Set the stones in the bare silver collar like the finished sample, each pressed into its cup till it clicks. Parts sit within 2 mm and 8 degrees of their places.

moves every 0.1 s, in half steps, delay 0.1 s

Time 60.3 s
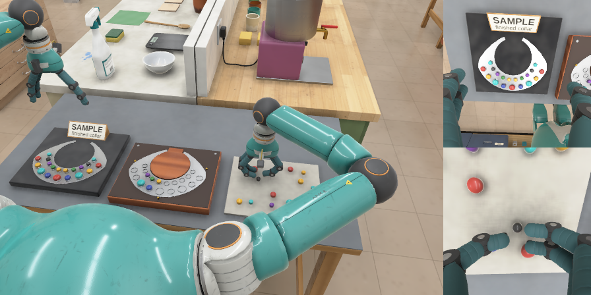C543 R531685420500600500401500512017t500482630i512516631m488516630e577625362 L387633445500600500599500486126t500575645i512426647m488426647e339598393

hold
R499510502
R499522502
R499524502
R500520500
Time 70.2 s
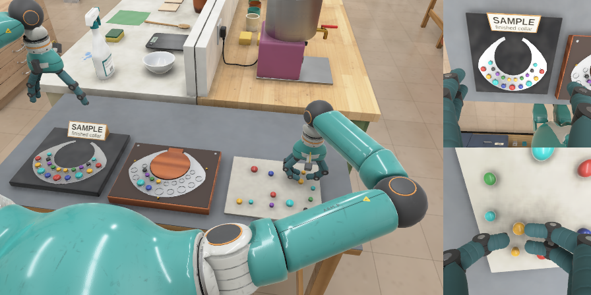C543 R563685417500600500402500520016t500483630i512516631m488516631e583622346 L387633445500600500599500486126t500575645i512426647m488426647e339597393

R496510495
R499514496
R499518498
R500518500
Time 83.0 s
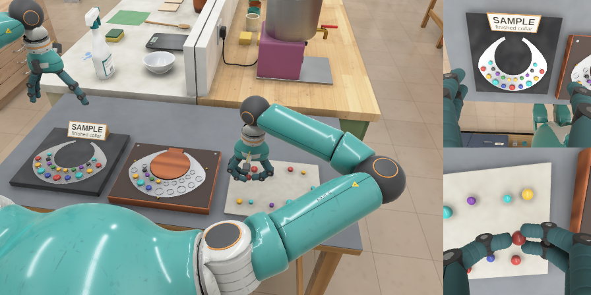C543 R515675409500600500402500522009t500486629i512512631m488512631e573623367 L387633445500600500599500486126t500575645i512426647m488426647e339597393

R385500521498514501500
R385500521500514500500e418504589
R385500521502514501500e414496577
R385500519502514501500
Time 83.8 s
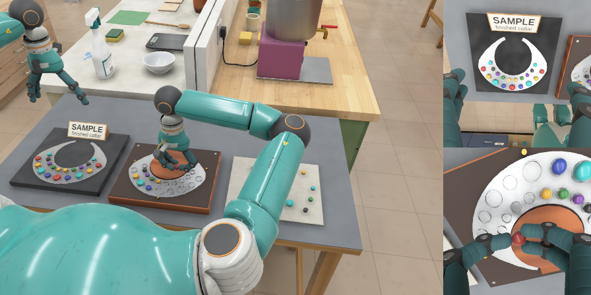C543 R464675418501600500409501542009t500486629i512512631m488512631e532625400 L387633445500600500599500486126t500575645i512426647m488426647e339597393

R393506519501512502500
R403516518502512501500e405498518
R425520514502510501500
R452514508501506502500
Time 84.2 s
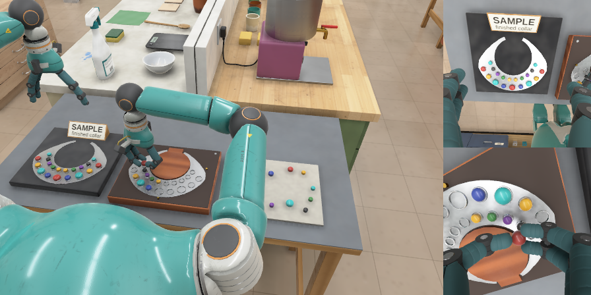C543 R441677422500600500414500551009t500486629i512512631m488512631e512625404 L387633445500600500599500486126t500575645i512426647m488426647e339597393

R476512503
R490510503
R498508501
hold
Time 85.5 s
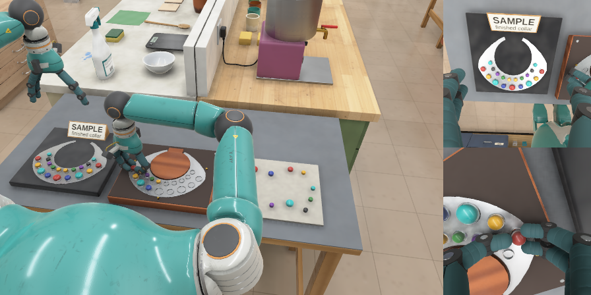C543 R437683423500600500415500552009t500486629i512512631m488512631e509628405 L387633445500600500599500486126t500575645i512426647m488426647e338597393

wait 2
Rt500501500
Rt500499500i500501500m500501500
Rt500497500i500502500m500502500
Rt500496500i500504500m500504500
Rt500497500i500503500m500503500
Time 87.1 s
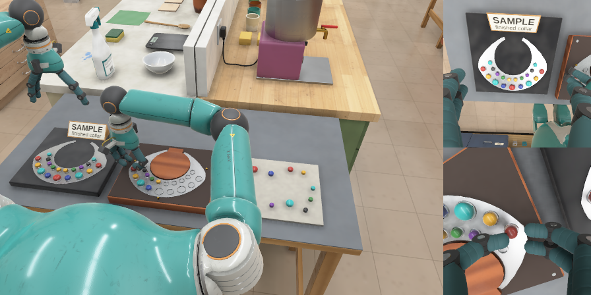C543 R433680425500600500415500552016t500482629i512516631m488516631e505627405 L387633445500600500599500486126t500575645i512426647m488426647e338597393

R500520500
R500524500
R500524500
Rt500499504
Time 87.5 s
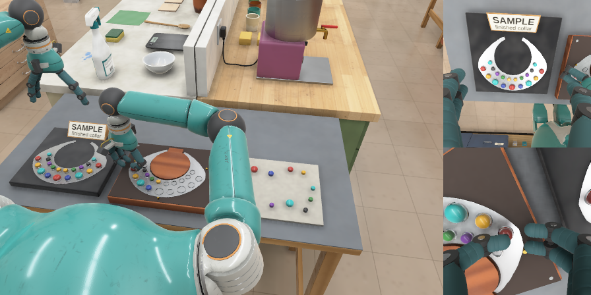C543 R433682425500600500415500552015t500484626i512516631m488516631e505628405 L387633445500600500599500486126t500575645i512426647m488426647e339597393

Rt500498505
Rt500498506
R497514503t500498507
R497498503t500497508
R501480502
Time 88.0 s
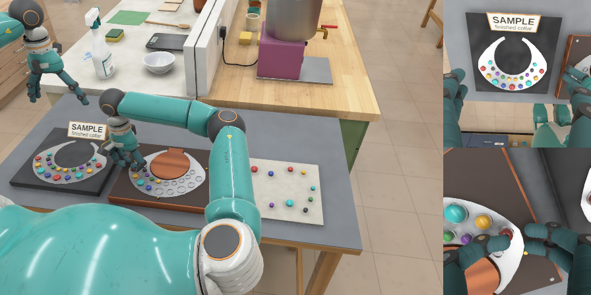C543 R433682425500600500415500552015t500484627i512516631m488516631e504627405 L387633445500600500599500486126t500575645i512426647m488426647e338597393

R515472500t500497505
R534468496t500499500
R564478491t500501497e565484495
R589488492t500502496e589490490
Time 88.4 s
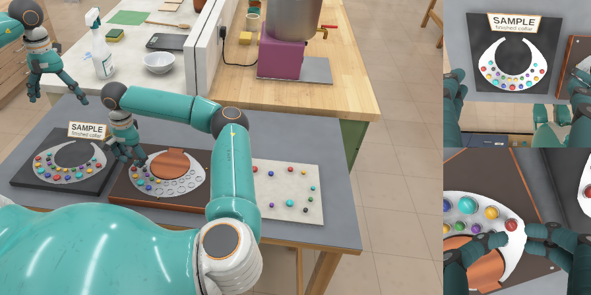C543 R438676425500600500415500552018t500481633i512516631m488516631e512624404 L387633445500600500599500486126t500575645i512426647m488426647e338597393

R610494490e605496481
R619498488
R621500487
R622502489
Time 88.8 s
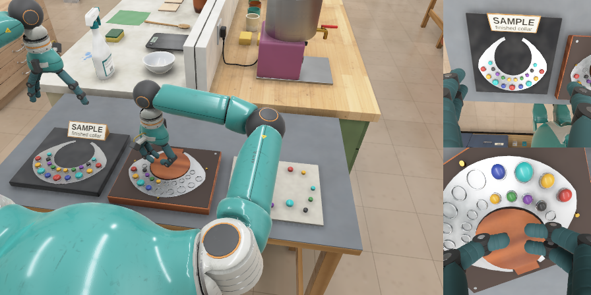C543 R463675422499600500415499552016t500483630i512516631m488516631e537625398 L387633445500600500599500486126t500575645i512426647m488426647e338597393

R624500488
R623500486
R621500487e592494429
R624500488e587488420
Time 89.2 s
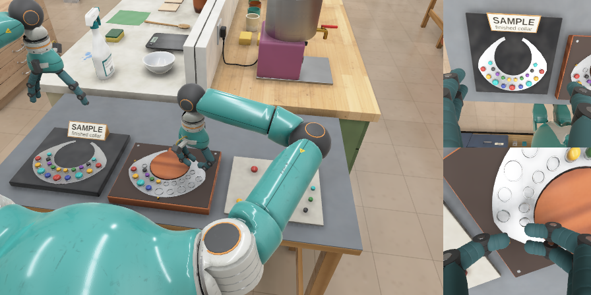C543 R490675419499600500415499552016t500483629i512516631m488516631e559625384 L387633445500600500599500486126t500575645i512426647m488426647e338597393

R622500489e578490417
R622500489e565488416
R621500487
R619500488
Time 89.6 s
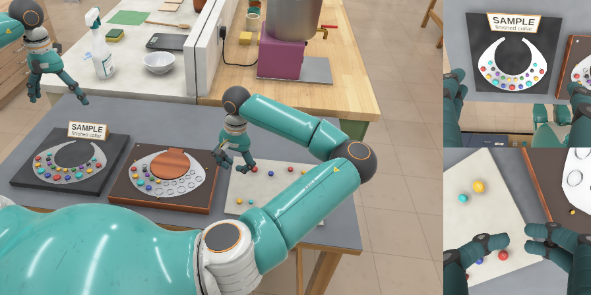C543 R517675417499600500415499552016t500483629i512516631m488516631e575622365 L387633445500600500599500486126t500575645i512426647m488426647e338597393

R622502489
R622502489
R624512488
R622524489
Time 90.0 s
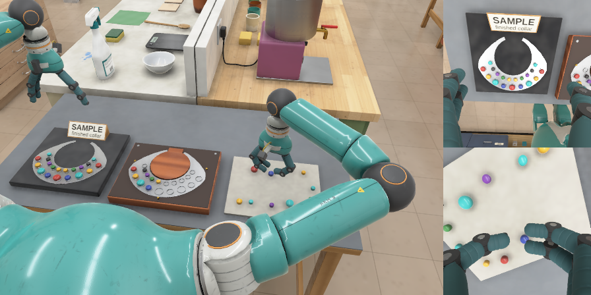C543 R545675414499600500415500552016t500483629i512516631m488516631e582619347 L387633445500600500599500486126t500575645i512426647m488426647e338597393

R608536491
R591542492
R565534493
R541520496
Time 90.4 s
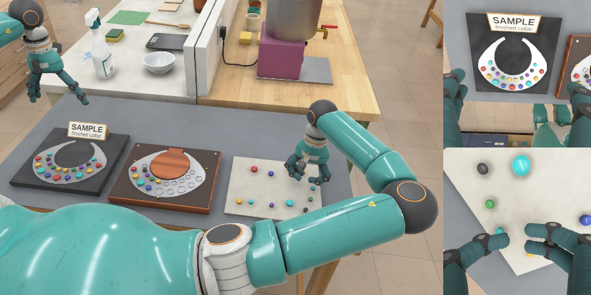C543 R567683412500600499415500552016t500483629i512516631m488516631e584619339 L387633445500600500599500486126t500575645i512426647m488426647e338597393

R518508499
hold
hold
hold
R498512501
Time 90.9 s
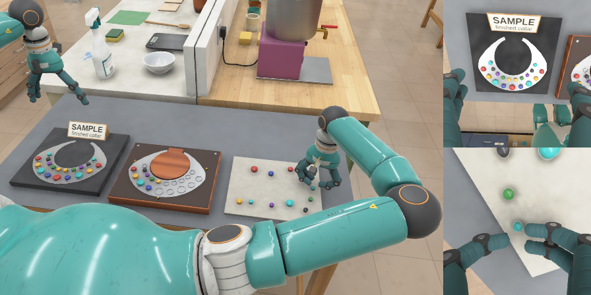C543 R571685411500600500415500552016t500483629i512516631m488516631e584619338 L387633445500600500599500486126t500575645i512426647m488426647e338597393

R498524501
R498526501
R500520500
hold
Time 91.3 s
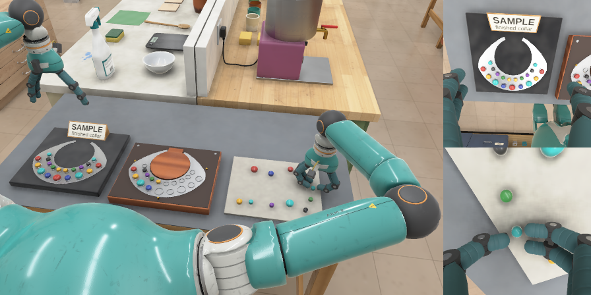C543 R570689411500600500415500552016t500483629i512516631m488516631e584620339 L387633445500600500599500486126t500575645i512426647m488426647e338597393

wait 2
Rm500501500
Rt500504500i500496500m500496500
Ri500495500m500495500
Rt500504500
Rt500504500i500495500m500495500
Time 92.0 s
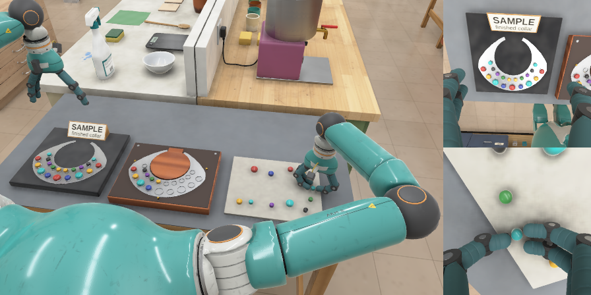C543 R570690411500600500415500552010t500486629i512513631m488513630e584620339 L387633445500600500599500486126t500575645i512426647m488426647e338597393

Ri500495500m500495500
Rt500498500i500501500m500495500
Ri500501500m500495500
Rt500501499i500498499m500500499
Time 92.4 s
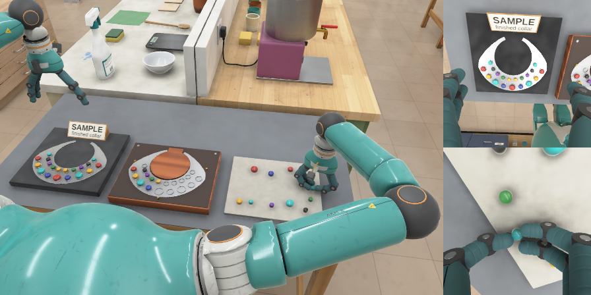C543 R570690411500600500415500552006t500486630i512512631m488507631e584620339 L387633445500600500599500486126t500575645i512426647m488426647e338597393

R501498502
R500486500m500502500
R496474501
R484468503
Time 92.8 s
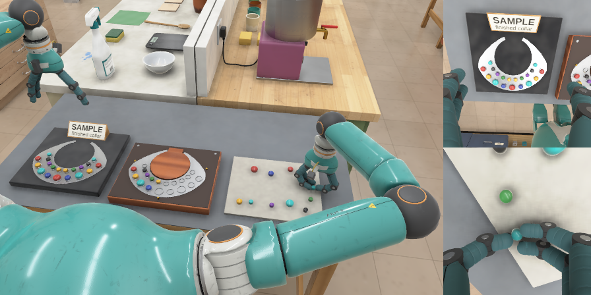C543 R570688411500600500415500552005t500487629i512511631m488508630e584620339 L387633445500600500599500486126t500575645i512426647m488426647e338597393

R466466504
R436452509e494492521
R408440513e490492536
R388458516e487504554
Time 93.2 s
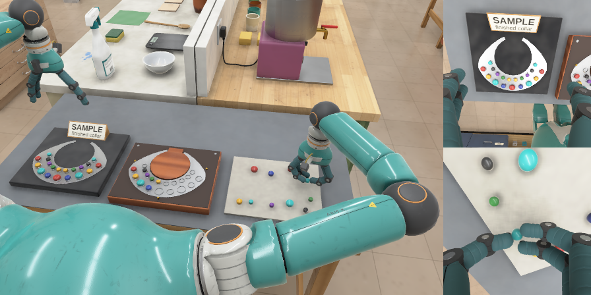C543 R557677413500600500415500552005t500487629i512511631m488508630e583618343 L387633445500600500599500486126t500575645i512426647m488426647e339597393

R380486517e482512566
R375500516e475516576
R375500516e466516583
R376500518
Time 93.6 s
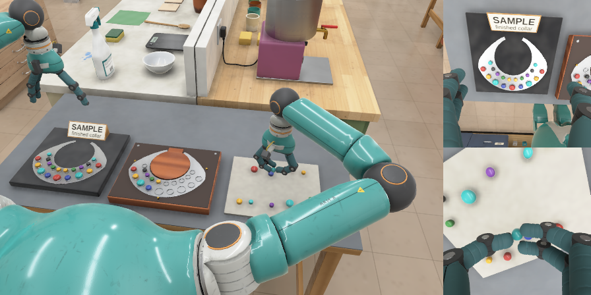C543 R533675417500600500415500552005t500487629i512511631m488508630e577621360 L387633445500600500599500486126t500575645i512426647m488426647e339597393

R376502518
R376500518
R374500517
R375500516e418504583
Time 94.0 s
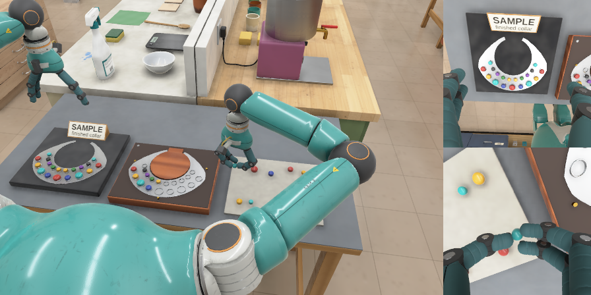C543 R505675421500600500415500552005t500487629i512511631m488508630e563625380 L387633445500600500599500486126t500575645i512426647m488426647e339597393

R375500516e410500577
R376500518e404502570
R376502518e399500561
R376500518
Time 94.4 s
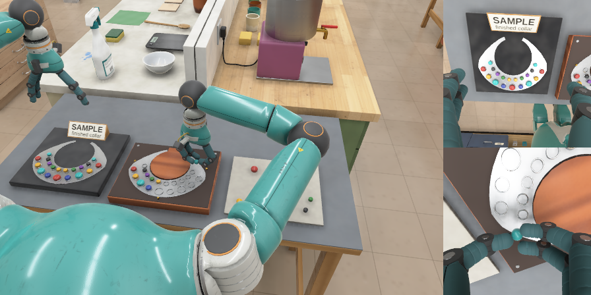C543 R478675424500600499415500552005t500487629i512511631m488508630e542625396 L387634445500600500599500486126t500575645i512426647m488426647e339597393

R377500515
R389510514
R404516514
R434518509
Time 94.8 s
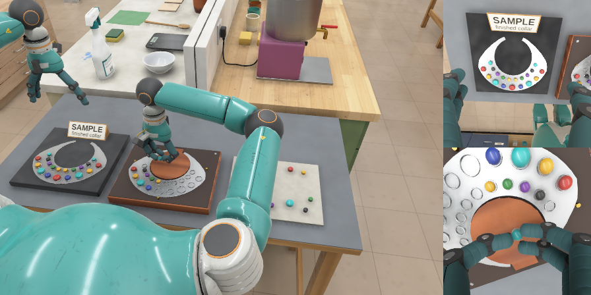C543 R452676428500600499415500552005t500487629i512511631m488508630e519626403 L387633445500600500599500486126t500575645i512426647m488426647e339597393

R460514506
R482512503
R496510501
hold
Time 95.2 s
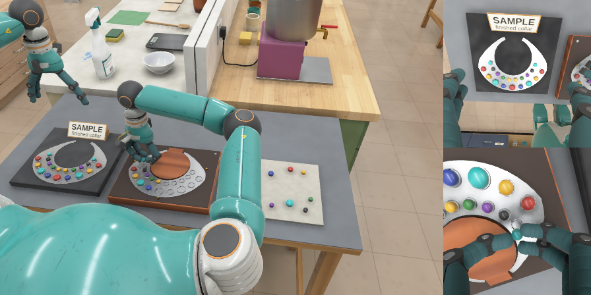C543 R444679429500600500415500552005t500487629i512511631m488508630e514628404 L387633445500600500599500486126t500575645i512426647m488426647e339597393

hold
R500500500
hold
R500502500
R499508498
R499516498
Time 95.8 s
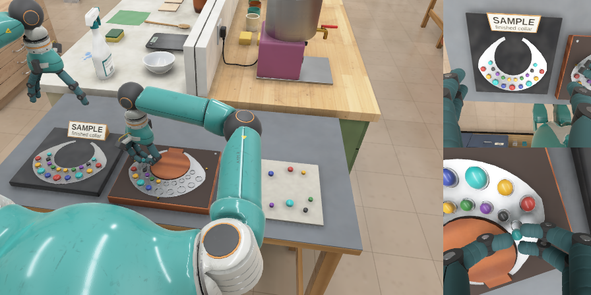C543 R444680429500600500415500552005t500487629i512511631m488508630e515628404 L387633445500600500599500486126t500575645i512426647m488426647e338597393

R499516498
R499510498
R500506500
R500502500
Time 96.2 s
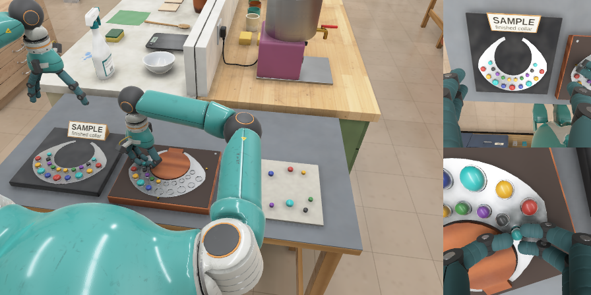C543 R444683429500600500415500552005t500487629i512511631m488508630e515630404 L387633445500600500599500486126t500575645i512426647m488426647e338597393

hold
hold
Ri500499499
Rt500499500i500499500
Rt500498500i500502500m500502500
